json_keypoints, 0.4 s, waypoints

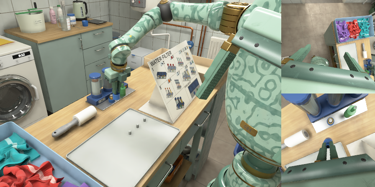R 417 -487 119, 5 -17 -98, -95 -32 1, 11. L 466 177 443, 41 -7 -91, 13 -98 13, 110. Base. Camera 670 315 598, -37 -78 -51, -91 41 3
{"right": {"points": [411.4, -466.7, 236.8, 431.5, -482.1, 118.5, 402.2, -491.8, 118.8]}, "left": {"points": [416.6, 185.1, 551.5, 474.4, 112.6, 451.3, 458.2, 240.4, 433.8]}, "base": [0.0, 0.0, 0.000]}

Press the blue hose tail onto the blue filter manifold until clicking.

{"right": {"points": [411.8, -551.7, 228.2, 427.7, -570.2, 110.3, 408.7, -576.3, 110.3]}, "left": {"points": [416.9, 184.7, 551.4, 474.9, 112.9, 450.8, 458.0, 240.7, 434.0]}, "base": [0.2, -0.3, 0.001]}
